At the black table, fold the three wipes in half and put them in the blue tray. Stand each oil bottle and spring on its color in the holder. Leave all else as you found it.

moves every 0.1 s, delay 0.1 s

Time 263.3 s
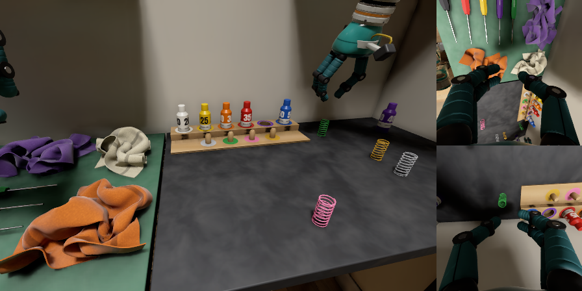C528 R572528369495596527402500481027t500477645i512522646m488521646e617466291 L440513301493594533483466592030t500524645i512476646m488477646e380442247 E486529

R546501508
R544501508
R543501507
R541502507
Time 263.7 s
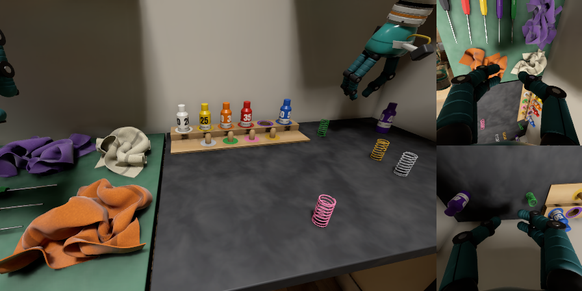C528 R591528373494596527402500481027t500477645i512522646m488521646e621465287 L440513301493594534483466592030t500524645i512476646m488477646e380442247 E486529

R538502507
R533502506
R529502506
R524502505
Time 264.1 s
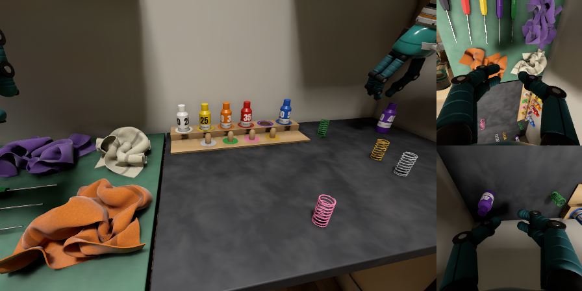C528 R608529375494596527402500481027t500477645i512522646m488521646e622466286 L440513301493594534483466592030t500524645i512476646m488477646e380442247 E486529

R520503504
R516504503
R513506503
R509508503
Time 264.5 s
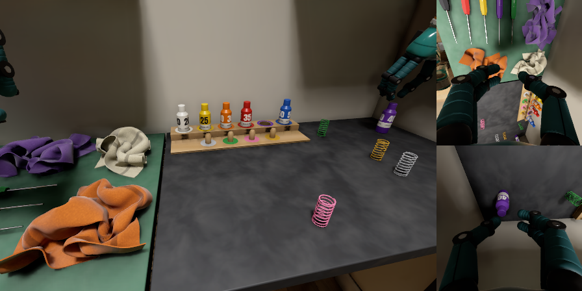C528 R617530377494596527402500481027t500477645i512522646m488521646e622467286 L440513301493594534483466592030t500524645i512476646m488477646e380442247 E486529

R505510503e497502504
R503510502
R502509500
R500509500
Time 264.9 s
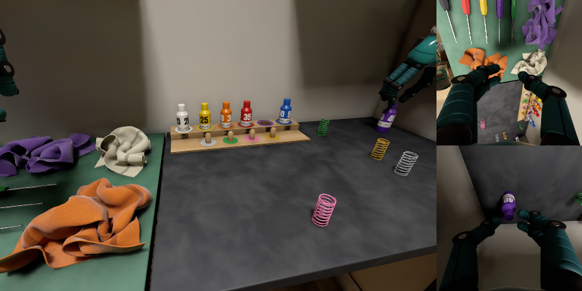C528 R620534378495596527402500481027t500477645i512522646m488521646e620469288 L440513301493594533483466592030t500524645i512476646m488477646e380442247 E486529

R499508500
R500505500
hold
hold
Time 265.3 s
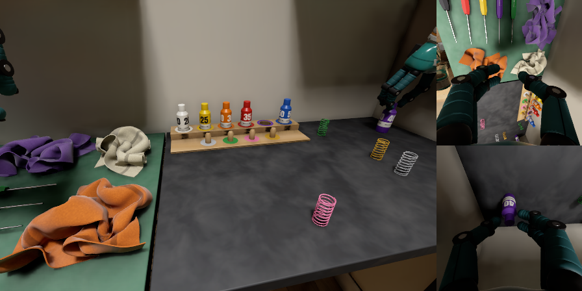C528 R620537378495596527402500481027t500477645i512522646m488521646e620470288 L440513301493594534483466592030t500524645i512476646m488477646e380441247 E486529

hold
Rt500504500i500495500m500496500
hold
Rt500504500m500496500
Rt500504500i500495500m500496500
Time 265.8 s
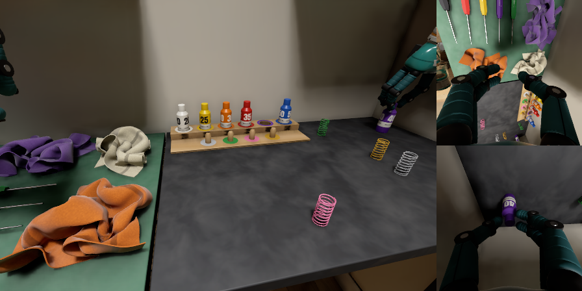C528 R620537378495596527402500481021t500480645i512518646m488518646e620470288 L440513301493594534483466592030t500524645i512476646m488477646e380441247 E486529

Rt500504500i500495500m500496500
Rt500504500i500495500m500496500
Rt500504500i500495500m500496500
Rt500504500i500495500m500496500
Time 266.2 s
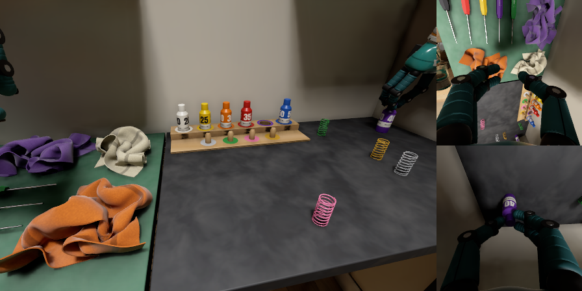C528 R620537378495596527402500481012t500485645i512513647m488514646e620470288 L440513301493594534483466592030t500524645i512476646m488477646e380441247 E486529

Rt500499500i500495500m500501500
Rt500502499i500499499m500499499
Rt500506497i500497498m500496498
Rt500508497i500497498
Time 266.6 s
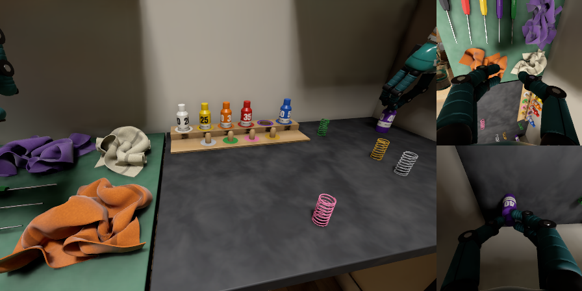C528 R620537378495596527402500481011t500484646i512511647m488514646e620470288 L440513301493594534483466592030t500524645i512476646m488477646e380441247 E486529

hold
Rt500505498m500496499
hold
Rt500505498i500496498
Rm500495498
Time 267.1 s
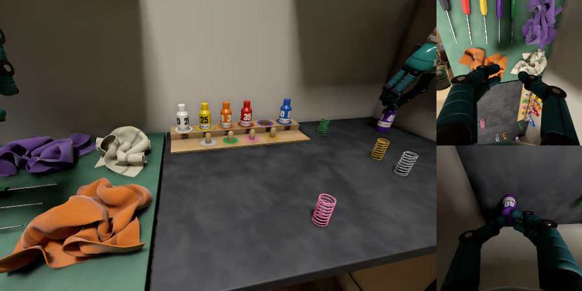C528 R620537378495596527402500481009t500486645i512511646m488514646e620470288 L440513301493594534483466592030t500524645i512476646m488477646e380441247 E486529

hold
Rt500506498
Ri500496499
hold
Ri500495499
Ri500495498m500495498
R499498500m500494498
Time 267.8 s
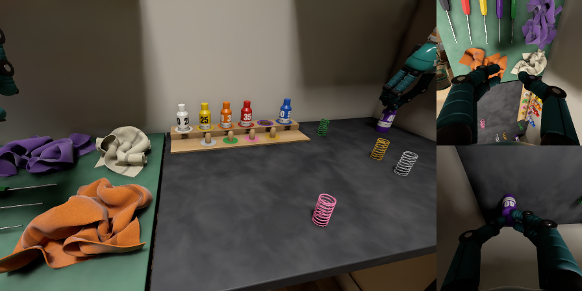C528 R620537378495596527402500481009t500486645i512511646m488513646e620470288 L440513301493594534483466592030t500524645i512476646m488477646e380441247 E486529

R499495499t500507497
R498492498
R497491496i500495498
R496491495
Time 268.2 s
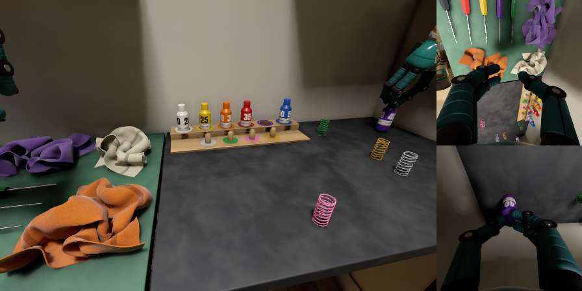C528 R620535378495596527402500481008t500486645i512511646m488513646e621469287 L440513301493594534483466592030t500524645i512476646m488477646e380441247 E486529

R494492494
R491493493
R488494492
R482495490
